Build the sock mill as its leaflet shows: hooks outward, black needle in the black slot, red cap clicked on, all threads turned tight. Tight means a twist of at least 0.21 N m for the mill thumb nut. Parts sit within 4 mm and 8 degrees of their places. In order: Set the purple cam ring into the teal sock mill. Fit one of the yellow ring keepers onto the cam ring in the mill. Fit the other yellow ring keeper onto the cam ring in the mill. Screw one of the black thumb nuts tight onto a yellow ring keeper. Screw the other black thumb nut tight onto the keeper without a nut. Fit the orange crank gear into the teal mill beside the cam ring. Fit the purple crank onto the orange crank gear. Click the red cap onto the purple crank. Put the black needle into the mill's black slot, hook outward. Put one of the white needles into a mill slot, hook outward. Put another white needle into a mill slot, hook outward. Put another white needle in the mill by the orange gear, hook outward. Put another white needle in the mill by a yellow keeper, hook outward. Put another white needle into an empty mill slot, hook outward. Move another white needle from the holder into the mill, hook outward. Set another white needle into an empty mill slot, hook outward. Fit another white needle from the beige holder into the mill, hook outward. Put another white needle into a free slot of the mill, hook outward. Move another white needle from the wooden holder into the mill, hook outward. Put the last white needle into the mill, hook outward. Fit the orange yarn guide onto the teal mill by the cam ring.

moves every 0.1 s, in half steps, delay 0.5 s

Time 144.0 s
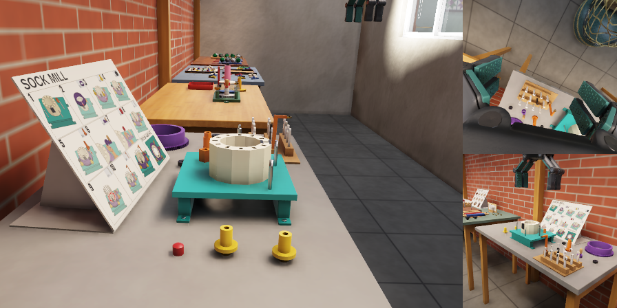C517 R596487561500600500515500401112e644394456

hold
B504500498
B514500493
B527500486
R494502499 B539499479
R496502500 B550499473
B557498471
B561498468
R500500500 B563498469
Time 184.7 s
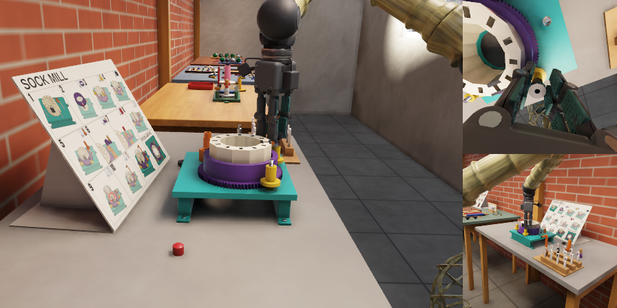C517 R520547459500600500566500575026e569443558

hold
hold
R505502503500546500500e506488497
R510502506500590500500
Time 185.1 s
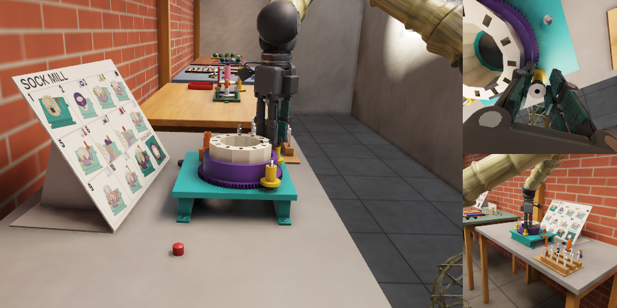C517 R520549459500600500567500575026e568443558

R513502505500606500500e518462485
R514502503500608500500e518460480
R515502502500610500500e516454472
R514502499500610500500e515450465
R514502496501610498500e515446458
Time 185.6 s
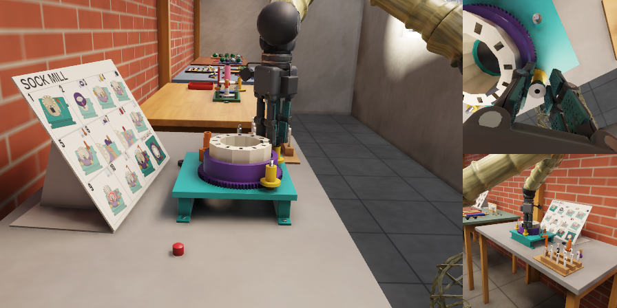C517 R521549459500600500587500550026e570440557

R513502494501610498500e515444449
R512502491501610498500e517444443
R509502489501612498500e517442434
R507502488501614498500e516440424
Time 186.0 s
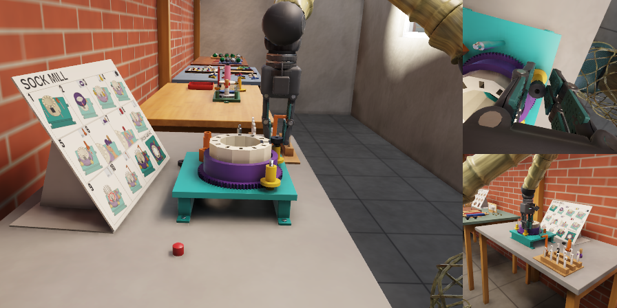C517 R524549460499600499596500472026e573431551

R505502487501616498500e517440418
R501502487500614500500e518444411
R498502487500614500500
R495500488499616497500
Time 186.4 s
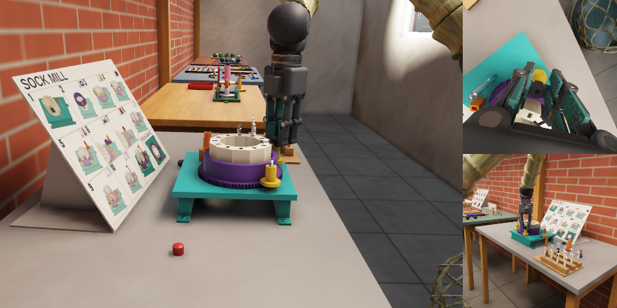C517 R526549458500600499546500411026e577419539

R493500492499614497510e520458403
R495500497500584500505e516470428
R498498499502540501500
hold
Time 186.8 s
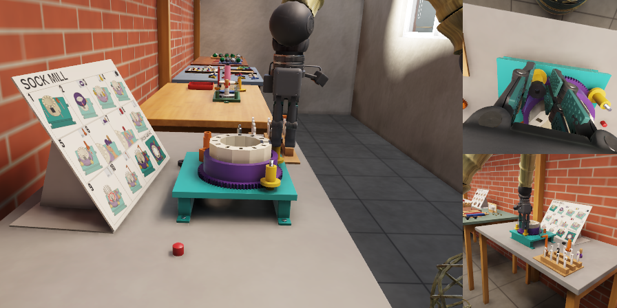C517 R526549455500600499463499407026e581406520

hold
R500500500
hold
hold
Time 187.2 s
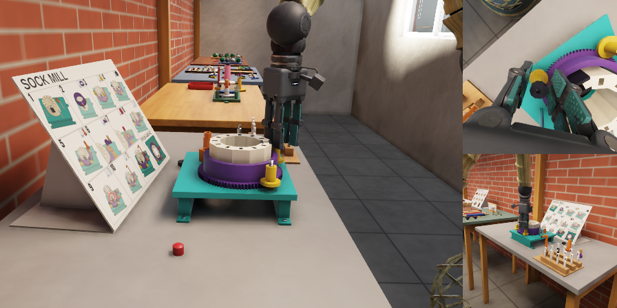C517 R525549454500600499417500444031e584400505

R504500500
R507502504
R499502513
R490502526
R479502541
R474502545e493514537
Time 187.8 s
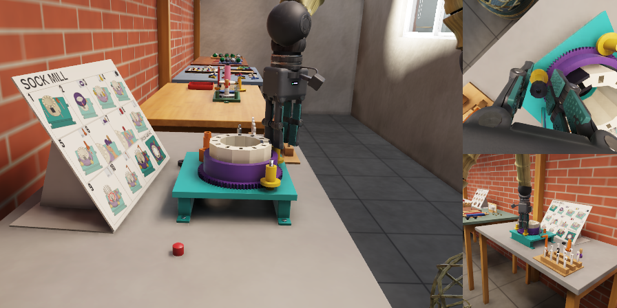C517 R525549454500600499417500444031e585400505

R476500526
R483500502
R501500473
R520500456
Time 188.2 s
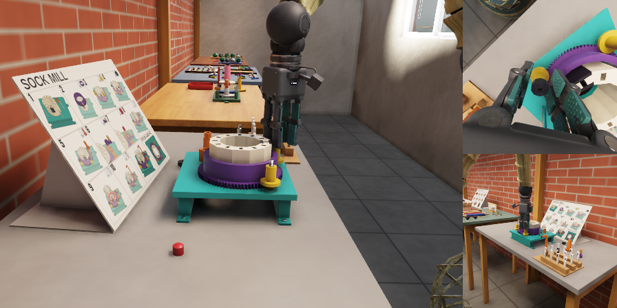C517 R523549457500600499418499443032e584401508

R531500449
R532500452
R526500474e510492487
R519498499e510496510
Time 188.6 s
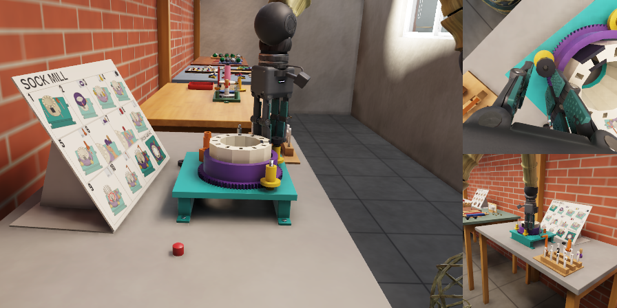C517 R519549460500600499417500444031e583402510

R499498527
R478500543
R472500553
R471500550
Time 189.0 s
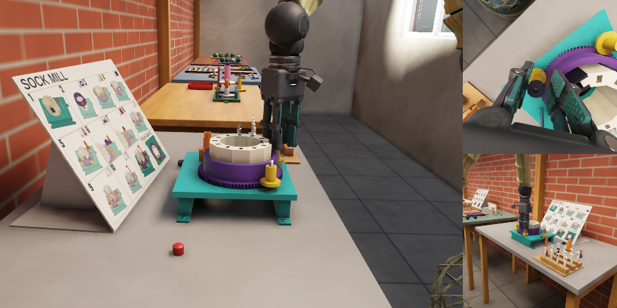C517 R526550451500600500417500444031e584400502

R475500527
R483500502
R501500473e494500483
R520500456e500492472
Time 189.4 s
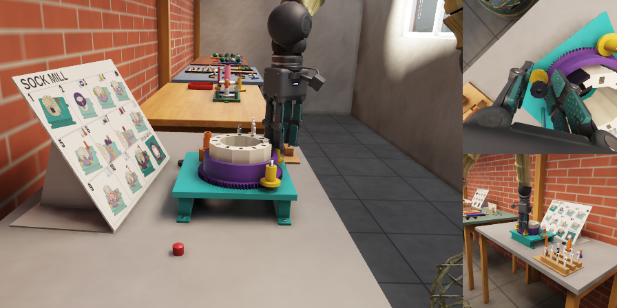C517 R524549456500600499418499443031e584401509

R531498449e505488464
R530498451
R526500474
R519498499
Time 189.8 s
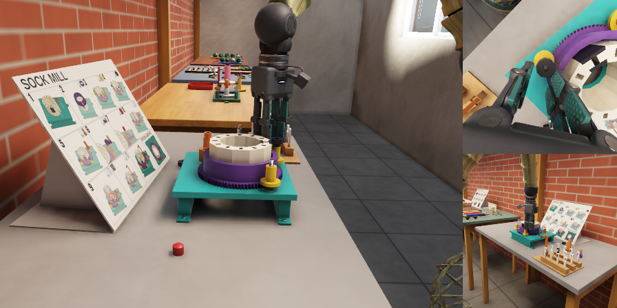C517 R519549460500600499417500444032e583402510

R500498528
R480500544
R472500553
R470500552e495512541
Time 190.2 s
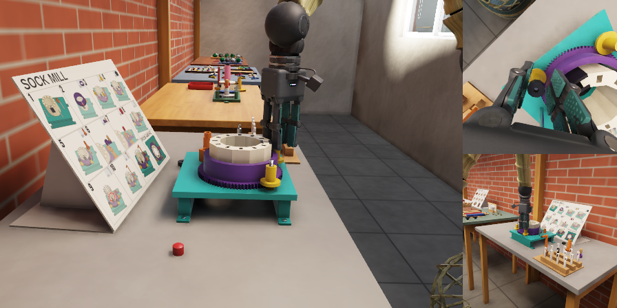C517 R525549451500600500417500444031e584400503

R474498529
R483498502
R501498473
R520500456
